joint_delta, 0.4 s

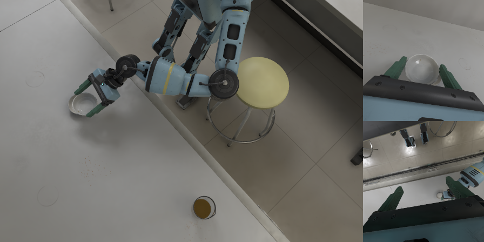R joints 156 6 -81 88 -44 102 -90, 297 40 1311, 0 0 -100, 0 100 0, 110. L joints 86 43 -74 104 22 -55 -116, 654 180 998, 86 -17 -49, -18 -98 3, 84. Torso joints 457. Camera 701 660 1919, -26 -22 -94, -75 66 6

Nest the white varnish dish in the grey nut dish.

R498500499501500498500500 L495428481457465483499494 T501
